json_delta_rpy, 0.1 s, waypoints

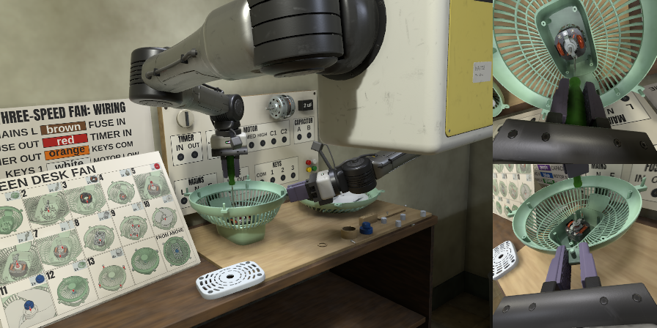R 435 -139 133, 74 62 -26, 64 -77 0, 16. L 575 -45 187, 0 0 -100, 59 81 0, 19. Base. Camera -314 591 431, 77 -60 -20, -62 -78 -6

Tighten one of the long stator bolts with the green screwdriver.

{"right": {"position": {"x": -0.4, "y": -0.5, "z": 0.4}, "rotation": {"roll": 0.2, "pitch": -0.3, "yaw": 0.6}, "grip": 0.10}, "left": {"position": {"x": 0.0, "y": 0.0, "z": 2.0}, "rotation": {"roll": 0.0, "pitch": 0.0, "yaw": 4.3}, "grip": 0.13}}
